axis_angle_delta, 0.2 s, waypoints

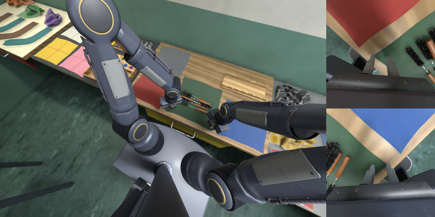R 298 -119 848, 0 0 -100, -67 -75 0, 30. L 281 133 849, 0 1 -100, 75 -67 -1, 30. Base. Head 30 66. Camera 24 30 1464, 35 20 -91, 50 -87 0

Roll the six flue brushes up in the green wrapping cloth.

right position: 0.0 0.1 -0.1; rotation: 0.43 -0.51 -0.75 0.1
left position: -0.1 0.0 -0.1; rotation: -0.20 -0.96 -0.22 0.1
base: 0.0 0.0 0.0
